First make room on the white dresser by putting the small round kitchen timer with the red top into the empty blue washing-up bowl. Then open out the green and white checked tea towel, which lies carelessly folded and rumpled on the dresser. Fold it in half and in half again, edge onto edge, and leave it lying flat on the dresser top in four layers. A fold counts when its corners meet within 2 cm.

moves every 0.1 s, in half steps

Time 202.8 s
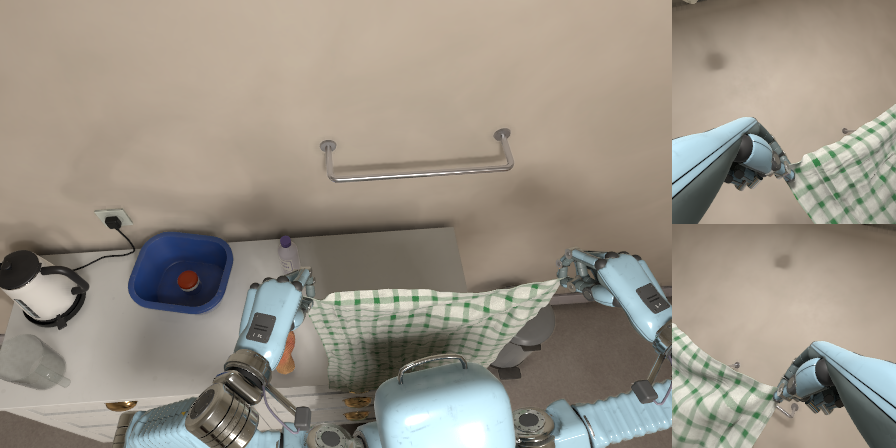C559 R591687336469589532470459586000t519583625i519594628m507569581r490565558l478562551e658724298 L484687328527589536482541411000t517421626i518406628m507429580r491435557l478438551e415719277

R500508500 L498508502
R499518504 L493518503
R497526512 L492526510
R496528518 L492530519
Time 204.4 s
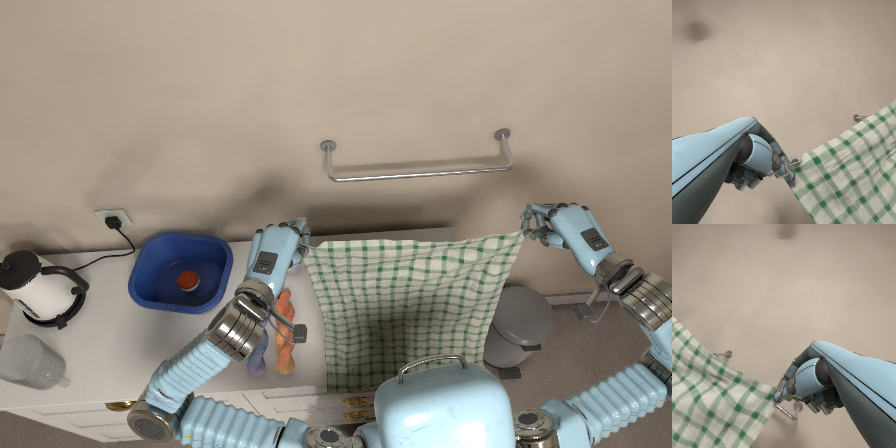C559 R588707372470590532469459586000t519583625i519594628m507569581r490565558l478562551e656743312 L480707364525590536481541411000t517421626i518406628m507429580r491435557l478438551e415738296

R497526540 L497526540502500502500e503520513
R499516524502500498500 L499516524
R500506510 L500506508
hold
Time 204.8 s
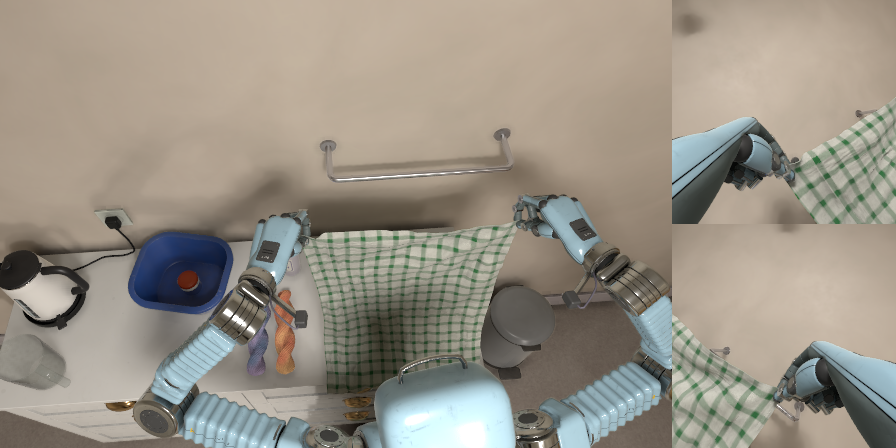C559 R587711378471590533468459585000t519583625i519594628m507569581r490565558l478562551e655746314 L480711371524590536481541411000t517421626i518406628m507429580r491435557l478438551e415741298

hold
L500498500
hold
hold
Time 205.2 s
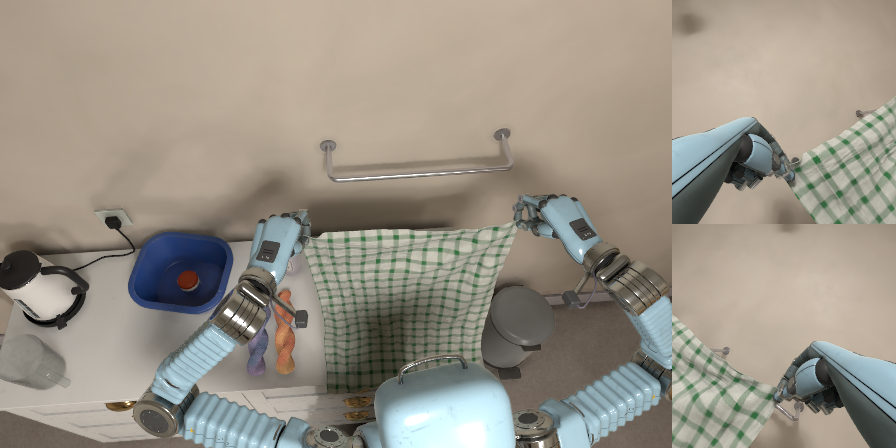C559 R587711378471590533469458585000t519583625i519594628m507569581r490565558l478562551e655746314 L480711371524590536481541411000t517421626i518406628m507429580r491435557l478438551e415741298

hold
hold
hold
hold
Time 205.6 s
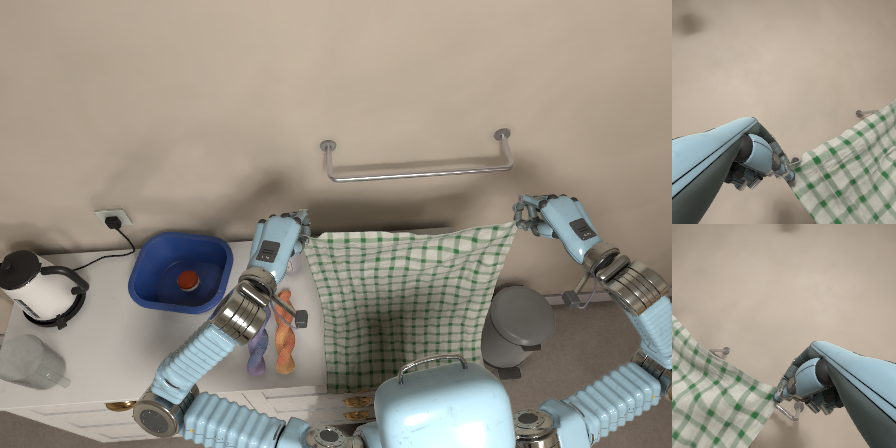C559 R587711378471590533469458585000t519583625i519594628m507569581r490565558l478562551e655746314 L480711371524590536481541411000t517421626i518406628m507429580r491435557l478438551e415741298

hold
hold
hold
hold
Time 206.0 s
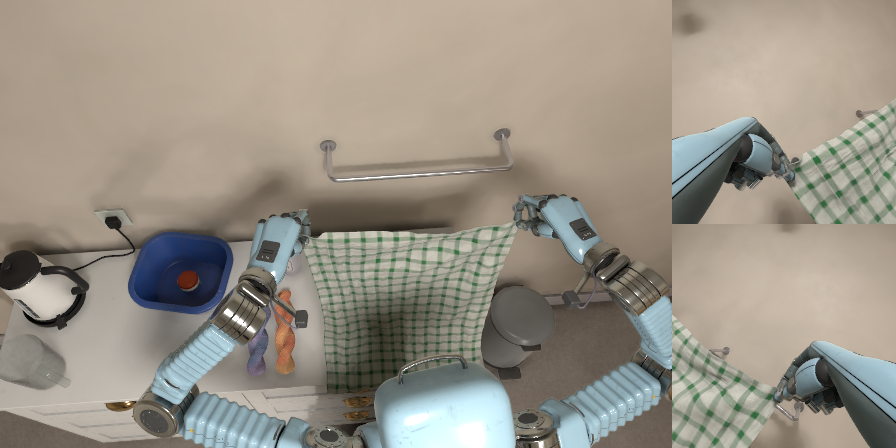C559 R587711378471590533469458585000t519583625i519594628m507569581r490565558l478562551e655746314 L480711371524590536481541411000t517421626i518406628m507429580r491435557l478438551e415741298

hold
hold
hold
hold
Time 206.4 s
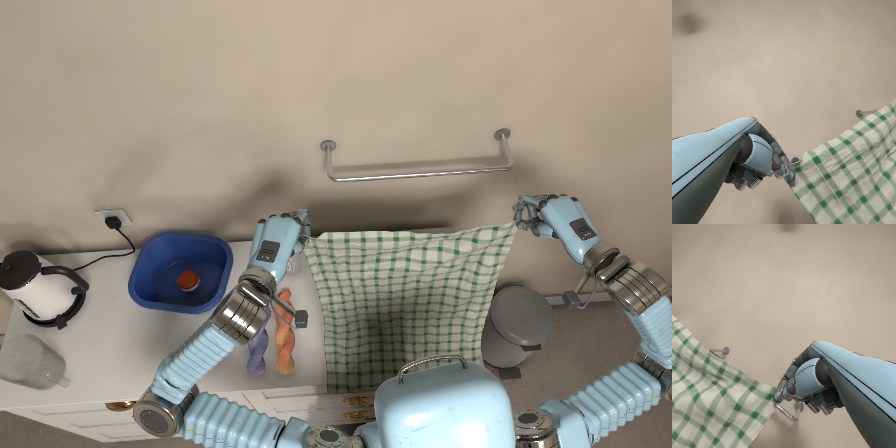C559 R587711378471590533469458585000t519583625i519594628m507569581r490565558l478562551e655746314 L480711371524590536481541411000t517421626i518406628m507429580r491435557l478438551e415741298

hold
hold
R500500500 L500500500
R498502508 L498504508
R498506520 L498506520
